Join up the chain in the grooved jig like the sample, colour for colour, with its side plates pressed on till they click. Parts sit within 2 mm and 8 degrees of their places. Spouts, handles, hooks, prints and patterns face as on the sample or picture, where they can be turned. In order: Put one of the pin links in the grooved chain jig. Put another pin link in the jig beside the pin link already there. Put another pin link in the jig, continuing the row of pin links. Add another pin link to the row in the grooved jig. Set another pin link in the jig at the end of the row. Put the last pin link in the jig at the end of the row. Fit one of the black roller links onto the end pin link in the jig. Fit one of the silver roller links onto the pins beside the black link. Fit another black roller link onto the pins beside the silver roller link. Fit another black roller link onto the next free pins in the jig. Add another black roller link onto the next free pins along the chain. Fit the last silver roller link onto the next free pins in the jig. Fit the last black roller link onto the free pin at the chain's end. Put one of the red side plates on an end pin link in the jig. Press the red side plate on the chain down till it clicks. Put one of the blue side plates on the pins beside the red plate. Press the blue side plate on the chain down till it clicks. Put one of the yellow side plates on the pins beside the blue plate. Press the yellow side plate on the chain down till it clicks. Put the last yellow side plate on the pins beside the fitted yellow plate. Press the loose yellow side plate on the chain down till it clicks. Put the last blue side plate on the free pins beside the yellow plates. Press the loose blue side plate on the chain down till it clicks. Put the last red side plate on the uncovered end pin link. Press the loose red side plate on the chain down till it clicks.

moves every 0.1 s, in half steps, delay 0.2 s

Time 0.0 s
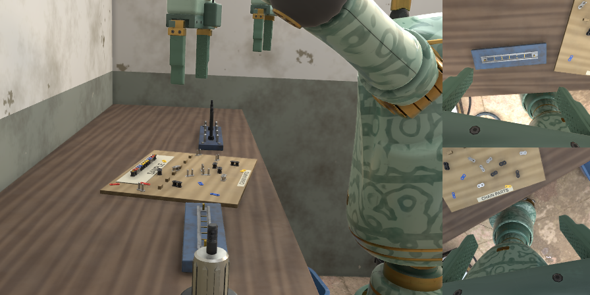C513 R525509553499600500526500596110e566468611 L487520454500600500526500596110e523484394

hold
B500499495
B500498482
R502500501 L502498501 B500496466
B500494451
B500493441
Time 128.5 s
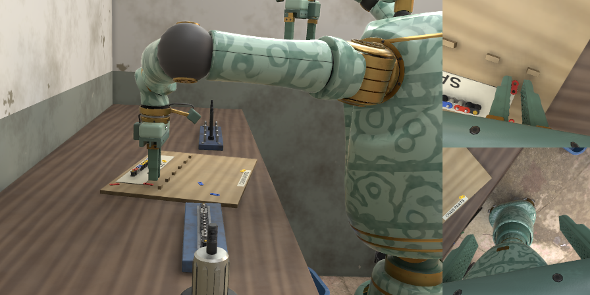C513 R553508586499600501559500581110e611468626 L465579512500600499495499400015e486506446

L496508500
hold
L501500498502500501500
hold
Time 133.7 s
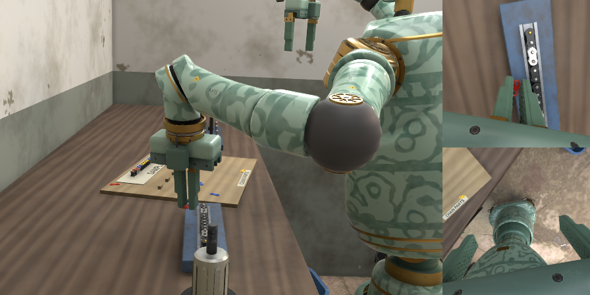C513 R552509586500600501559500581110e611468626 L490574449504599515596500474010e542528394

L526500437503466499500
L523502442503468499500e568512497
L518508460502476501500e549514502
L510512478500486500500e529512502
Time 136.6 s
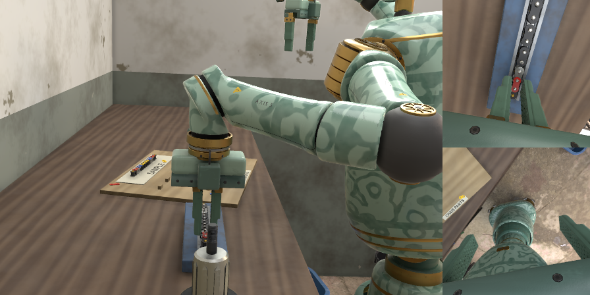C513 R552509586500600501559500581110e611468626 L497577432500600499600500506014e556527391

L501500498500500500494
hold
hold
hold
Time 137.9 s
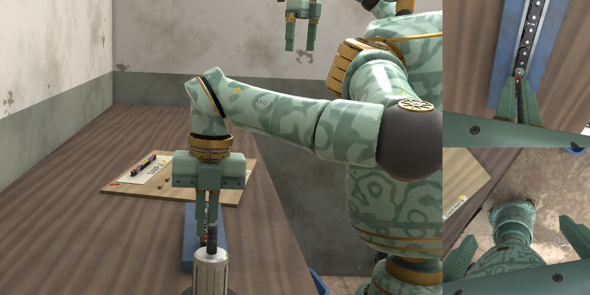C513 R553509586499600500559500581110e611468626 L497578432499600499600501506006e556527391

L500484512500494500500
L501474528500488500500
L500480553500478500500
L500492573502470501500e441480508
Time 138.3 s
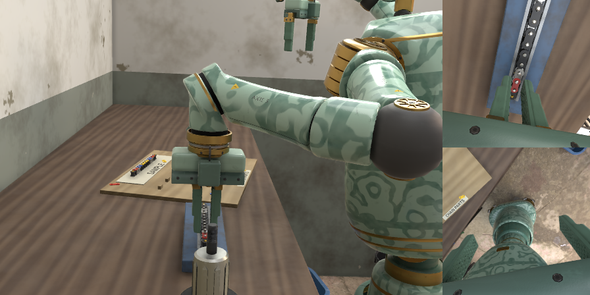C513 R553508586499600501559500581110e611468626 L497575436500600499599500513015e554525391

L499500584502464501500e430482511
L500500587500462500500e417478518
L503498589501462498500
L506498588503462499500
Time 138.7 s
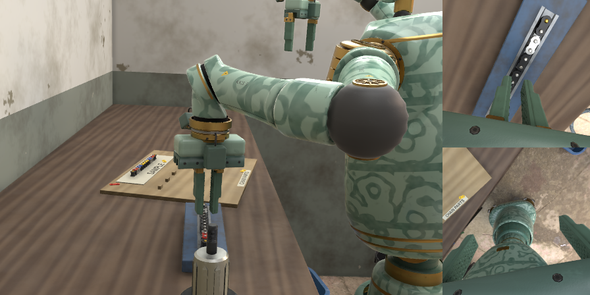C513 R552508586499600501559500581110e611468626 L497574454499600499592501539015e538520393

L504500587502462501500
L504500587502462501500
L507498586501464498500
L509498587501464498500
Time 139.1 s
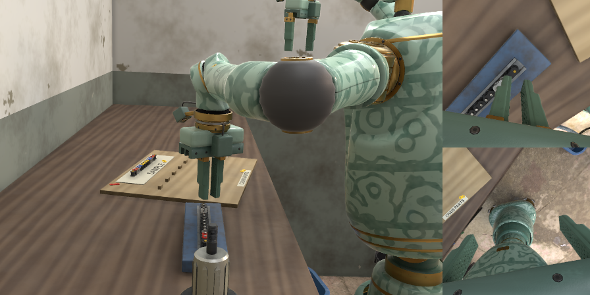C513 R552508586499600501559500581110e611468626 L498574474499600499578501563015e518515402

L508498589502462501500
L510500585502462501500e427486578
L511506579503464499500
L508514568502468501500
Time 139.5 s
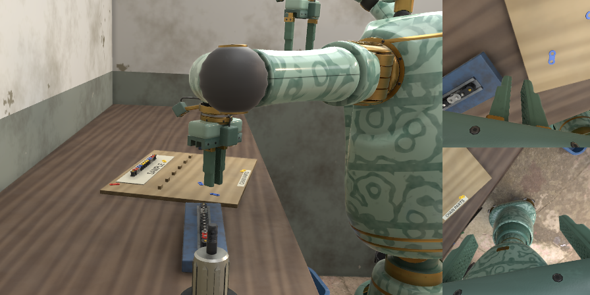C513 R552509586499600501559500581110e611468626 L499575490500600499560501580015e500513419

L504522541500476500500
L502524517502486501500
L501516503
hold
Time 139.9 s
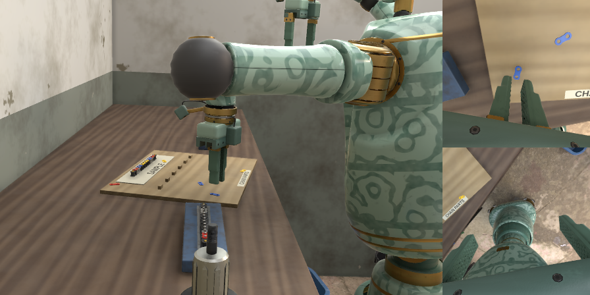C513 R552509586500600501559500581110e611468626 L501579501499600500545501590015e493512430

L500500500500500500500
hold
L499500497
L499510497
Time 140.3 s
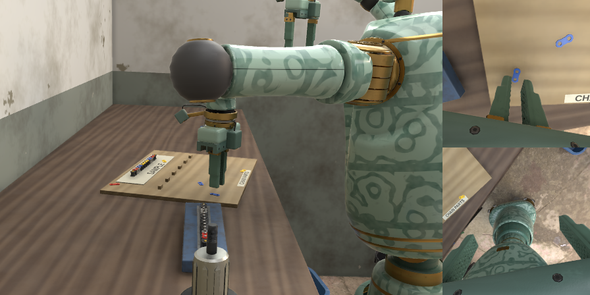C513 R552509586499600501559500581110e611468626 L501580501499600500544500590015e493513430

L500520500
L500522500
L500518500
L501512498
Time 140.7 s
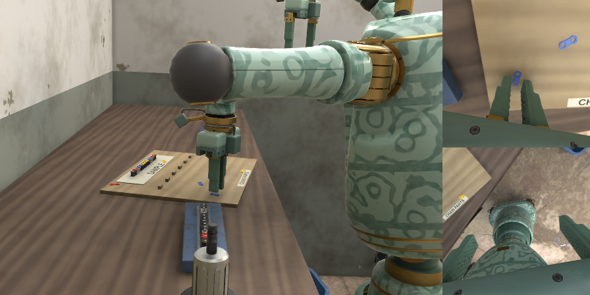C513 R552509586499600501559500581110e611468626 L500583500499600500544500590015e493514430

L500506500
hold
L500500500500498500500
L500500500500498500495
hold
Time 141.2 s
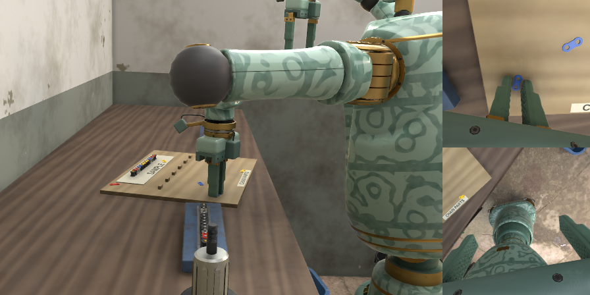C513 R553508586499600501559500581110e611468626 L500585500499600500544500590015e493515430

hold
L502500501500500500497
hold
L501502498
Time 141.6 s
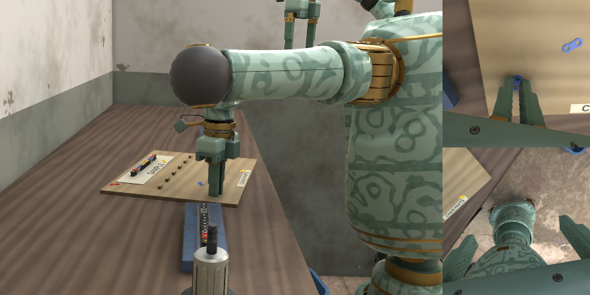C513 R553509586499600501559500581110e611468626 L500585500499600500543500590010e493515430

L501500498499500497500
L501500498494500485500
L500500500488500473500
L499500502484500466500
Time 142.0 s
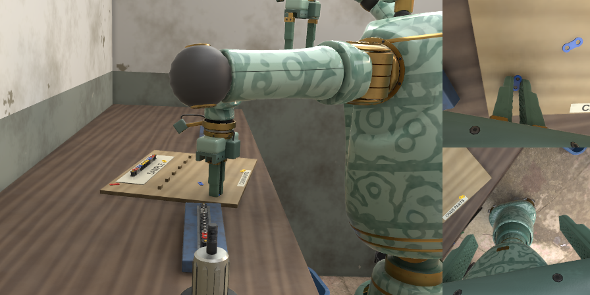C513 R553508586499600501559500581110e611468626 L500585500504600498543500590010e492515431

L499500502483500468500
L500502500490500481500
hold
hold
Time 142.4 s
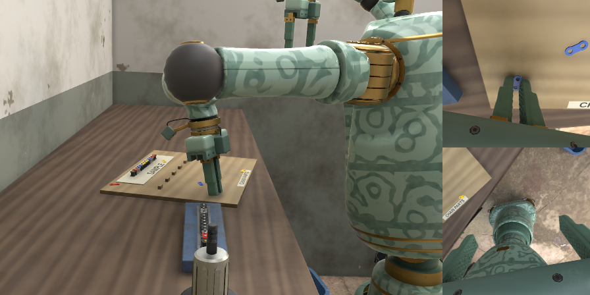C513 R552509586499600501559500581110e611468626 L500584500524596488543500590010e489514437

L500492500500502500500
L500478496500504500500
L500460484504514500500
L497450469508526502500
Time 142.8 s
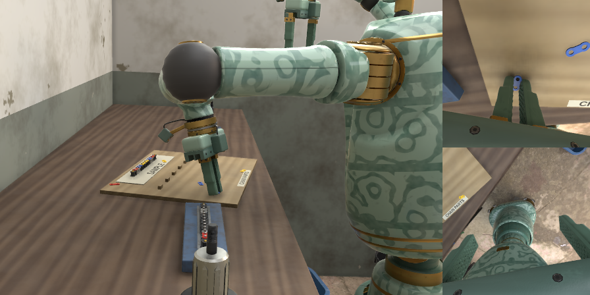C513 R552509586500600501559500581110e611468626 L500583501525596488544500590010e489513437

L497460448509530505500
L495480431509532505500
L494494424509534505500
L494498424507534504500
